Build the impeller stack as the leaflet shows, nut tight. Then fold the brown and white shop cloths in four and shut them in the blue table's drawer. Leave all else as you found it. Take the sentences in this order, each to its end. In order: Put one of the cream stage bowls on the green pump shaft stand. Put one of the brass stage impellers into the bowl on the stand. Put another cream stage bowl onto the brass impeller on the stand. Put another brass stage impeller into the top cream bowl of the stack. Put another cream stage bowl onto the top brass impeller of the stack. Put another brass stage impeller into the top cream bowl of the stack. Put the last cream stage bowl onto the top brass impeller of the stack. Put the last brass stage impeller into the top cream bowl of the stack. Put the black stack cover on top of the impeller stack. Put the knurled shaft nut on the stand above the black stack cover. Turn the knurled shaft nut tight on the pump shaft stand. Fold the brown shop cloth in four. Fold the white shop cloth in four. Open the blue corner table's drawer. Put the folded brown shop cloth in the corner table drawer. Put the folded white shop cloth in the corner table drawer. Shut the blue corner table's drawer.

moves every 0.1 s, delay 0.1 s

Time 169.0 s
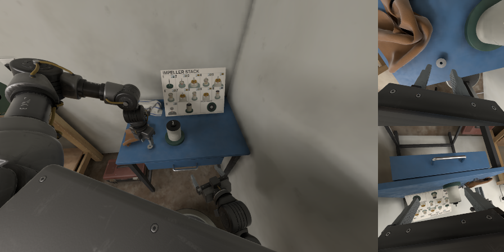C551 R522650303467547582407500462110e552643184 L448651344500600500591500458046e395553336 E518550

L501504500
L501508499
L500512499
L500516499
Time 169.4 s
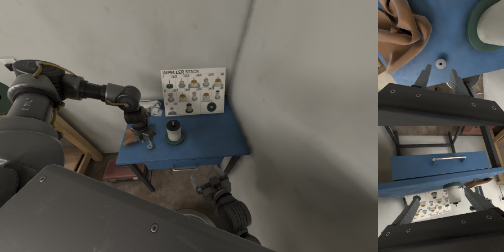C551 R522650303467547582407500462110e552643184 L449654344500600500591500458046e396554336 E518550

L500517499e507507503
L501516500e506506503
L500514500e503508501
L499512499
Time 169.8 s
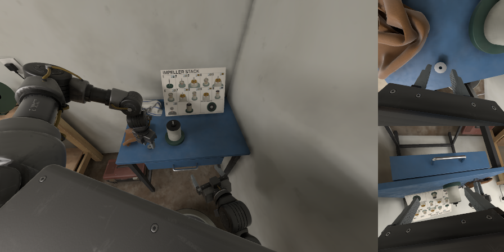C551 R522650303467547582407500462110e552643184 L449660344500600500591500458046e398557337 E518550

L499510499
L500508500
L501506500
L501504500
